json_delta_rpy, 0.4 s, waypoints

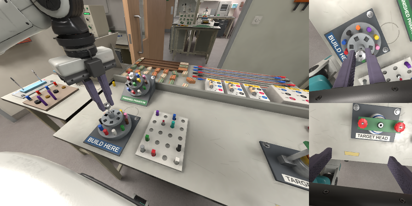R 338 -324 203, 0 0 -100, 0 -100 0, 128. L 325 279 137, 0 0 -100, 96 -27 0, 23. Base. Head 21 43. Camera 147 30 382, 68 27 -68, 36 -93 0

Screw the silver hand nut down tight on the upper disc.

{"left": {"position": {"x": 1.5, "y": -1.2, "z": -8.4}, "grip": 0.13}, "base": {"forward": -0.2, "left": 0.0, "turn_left": 0.0}}
